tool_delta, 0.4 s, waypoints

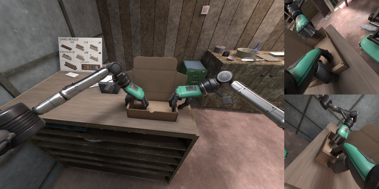R 153 368 352, -28 96 4, -95 -28 13, 3, tips 16 36 123, 28 54 126, 7 55 125, -9 40 58, -21 40 53. L -39 390 375, -10 99 2, -98 -11 14, 60, tips 14 -9 125, 24 -84 125, 6 -84 125, -10 -40 66, -21 -39 59. Base. Head 6 32. Camera 423, -1 63 78, 100 1 0

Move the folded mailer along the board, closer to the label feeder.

R499500501499500500497t502524490i492483492m498487492r499503498l500502498 L499504518495501500496t501498500i498506500m501499501r500500499l500500500 B500500500 E500500
